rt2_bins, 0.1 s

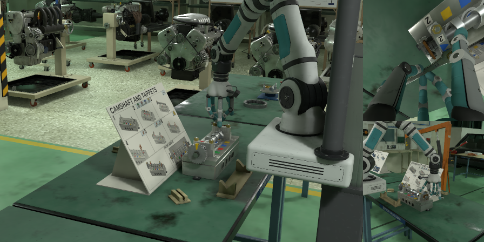R 425 -303 128, 0 0 -100, 100 7 0, 9, tips 0 -13 146, 95 -30 143, 7 10 146, -8 10 146, -89 -29 145. Base. Camera -186 1496 674, 38 -88 -29, -92 -40 3

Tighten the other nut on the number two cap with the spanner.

0 124 128 128 128 128 113 242 128 128 128 128 128 128 128 128 128 128 128 128 128 128 128 128 128 128
